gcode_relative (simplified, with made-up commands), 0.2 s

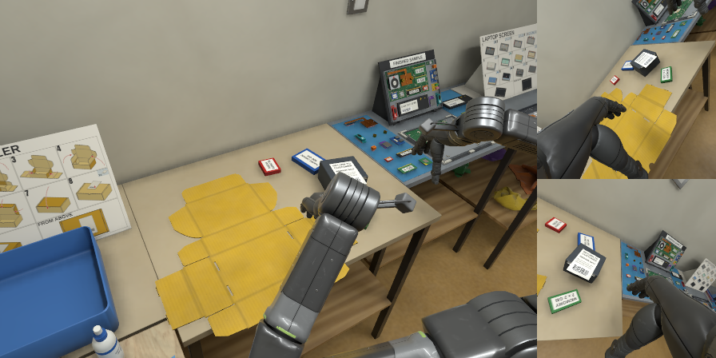R 541 86 1003, 0 0 -100, 100 0 0, 96, tips 15 -12 123, 21 106 124, 4 106 125, -13 107 122, -28 104 102. L 325 384 1000, 0 0 -100, -100 0 0, 96, tips 15 12 123, 21 -106 124, 4 -106 125, -13 -107 122, -28 -104 102. Base. Camera -157 556 1566, 76 -7 -65, -8 -100 2

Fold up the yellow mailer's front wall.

T1 G91 G1 X0.4 Y-0.8 Z0.0
T2 G91 G1 X0.2 Y-0.9 Z0.3
M100 (base) -0.1 2.3 0.7
